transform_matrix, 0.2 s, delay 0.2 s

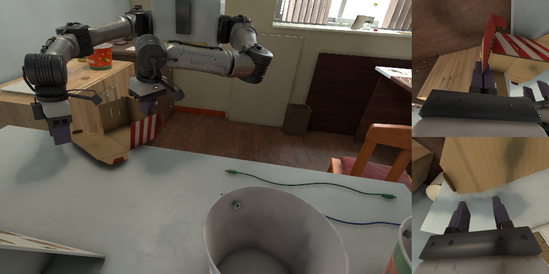R 721 -174 903, 9 -4 -100, 64 77 2, 45. L 581 17 941, -10 -18 -98, 88 -47 0, 1. Base. Camera 1188 298 1250, -84 -14 -52, -19 98 5
right matrix: -0.762 0.641 0.086 0.721 0.640 0.767 -0.044 -0.174 -0.094 0.022 -0.995 0.903; gripper: 0.045
left matrix: 0.458 0.883 -0.099 0.581 0.864 -0.469 -0.184 0.017 -0.209 -0.001 -0.978 0.941; gripper: 0.001
base: 0.000 0.000 0.000

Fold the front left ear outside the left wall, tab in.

right matrix: -0.758 0.647 0.080 0.713 0.646 0.762 -0.044 -0.168 -0.089 0.018 -0.996 0.883
left matrix: 0.458 0.884 -0.100 0.580 0.864 -0.468 -0.184 0.017 -0.209 -0.002 -0.978 0.941
